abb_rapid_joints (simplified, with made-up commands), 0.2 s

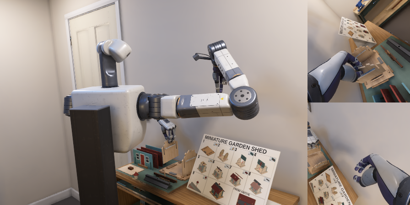R joints 84 96 -38 121 99 -96 27, 364 -425 508, 0 0 -100, 100 0 0, 14, tips 15 32 124, 23 61 126, 6 61 125, -10 40 66, -21 39 59. L joints 76 14 -87 80 108 -59 -58, 496 -102 191, 4 -7 -100, 39 92 -5, 0, tips 15 -40 124, 24 -54 126, 6 -55 125, -10 -43 56, -22 -42 51. Torso joints 841. Base. Camera -943 -630 668, 91 39 -15, 38 -92 -7
T_ROB_R: MoveAbsJ [83.7,96.3,-37.6,120.5,98.6,-95.8,26.9], v10, fine, tool0;
T_ROB_R: g_MoveTo 14.1;
T_ROB_R: Set_thumb [15.0,32.3,124.4];
T_ROB_R: Set_index [23.3,61.4,125.6];
T_ROB_R: Set_middle [6.0,61.3,125.4];
T_ROB_R: Set_ring [-10.2,40.3,65.5];
T_ROB_R: Set_little [-21.3,39.2,59.4];
T_ROB_L: MoveAbsJ [76.4,13.8,-87.5,79.8,107.6,-59.1,-57.6], v10, fine, tool0;
T_ROB_L: g_MoveTo 0.0;
T_ROB_L: Set_thumb [15.2,-39.6,124.0];
T_ROB_L: Set_index [24.0,-54.2,125.5];
T_ROB_L: Set_middle [5.6,-54.7,124.9];
T_ROB_L: Set_ring [-10.0,-43.3,55.6];
T_ROB_L: Set_little [-22.0,-41.6,51.0];
Set_torso [840.6];
Set_base [0.0,0.0,0.0];

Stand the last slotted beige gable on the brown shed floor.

T_ROB_R: MoveAbsJ [83.7,96.5,-37.7,120.5,98.6,-95.6,26.9], v10, fine, tool0;
T_ROB_R: g_MoveTo 14.4;
T_ROB_R: Set_thumb [15.2,32.1,124.5];
T_ROB_R: Set_index [23.3,62.1,125.7];
T_ROB_R: Set_middle [6.0,61.9,125.3];
T_ROB_R: Set_ring [-10.3,40.3,65.3];
T_ROB_R: Set_little [-21.6,39.2,58.7];
T_ROB_L: MoveAbsJ [74.2,13.2,-88.0,78.4,106.3,-58.1,-59.5], v150, fine, tool0;
T_ROB_L: Set_thumb [17.2,-56.4,117.5];
T_ROB_L: Set_index [21.8,-46.3,122.2];
T_ROB_L: Set_middle [5.3,-47.4,121.2];
T_ROB_L: Set_ring [-10.3,-42.8,55.6];
T_ROB_L: Set_little [-21.5,-41.4,51.2];
